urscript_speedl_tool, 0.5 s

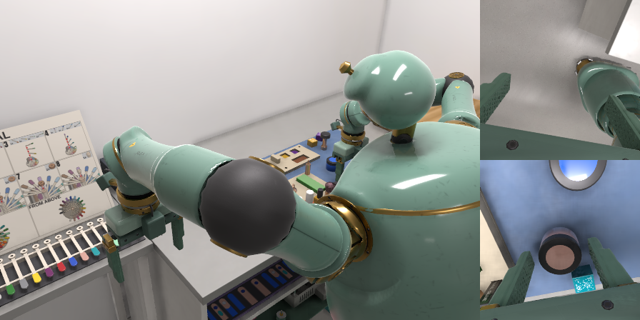R 334 706 1085, 1 100 0, 79 -1 62, 64. L -161 528 541, 0 100 0, 75 0 66, 110. Base. Camera 745, 0 52 86, 100 0 0

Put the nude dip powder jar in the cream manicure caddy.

speedl(in_tool([0.000, -0.001, 0.002, 0.00, 0.00, 0.00]), a=5) # right
rq_move(200) # right
speedl(in_tool([0.000, 0.000, 0.000, 0.00, 0.00, 0.00]), a=5) # left
rq_move(0) # left
set_base([0.000, 0.000, 0.000])
